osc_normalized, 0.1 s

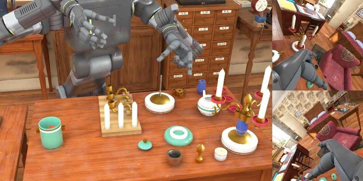R 464 -154 470, 57 76 -31, 77 -63 -13, 96, tips 15 -12 123, 21 106 124, 4 106 125, -13 107 122, -28 104 102. L 541 68 321, 52 -72 -46, -65 -68 33, 72, tips 15 12 123, 15 -105 124, 6 -44 75, -10 -40 66, -22 -39 60. Camera 1418 -586 856, -75 42 -51, 49 87 1

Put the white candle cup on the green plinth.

[0.000, 0.000, 0.000, 0.000, 0.000, 0.000, -1.00, 0.000, 0.000, 0.000, 0.000, 0.000, 0.000, 0.000, 0.000, 0.000, 0.000, 0.000, 0.000, 0.000, 0.000, 0.000, 0.035, -0.042, -0.124, 0.057, 0.040, 0.058, -0.49, 0.000, 0.000, 0.000, 0.000, 0.000, 0.000, 0.000, 0.000, 0.000, 0.000, 0.000, 0.000, 0.000, 0.000, 0.000]
